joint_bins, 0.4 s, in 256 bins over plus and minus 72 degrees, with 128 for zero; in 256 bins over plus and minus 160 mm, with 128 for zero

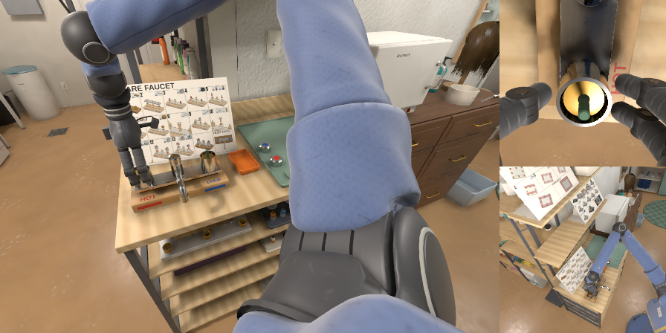R joints -38 137 38 119 -63 25 9, 660 -325 106, 0 0 -100, -84 55 0, 60, tips 0 -42 176, 15 41 178, -15 41 178. Torso joints 551. Base. Head -56 37. Camera 104 -78 520, 44 -66 -61, -83 -56 0

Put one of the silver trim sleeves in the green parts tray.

128 128 128 128 128 128 128 78 128 135 128 128 121 128 128 121 128 128 128 128 128 128 128
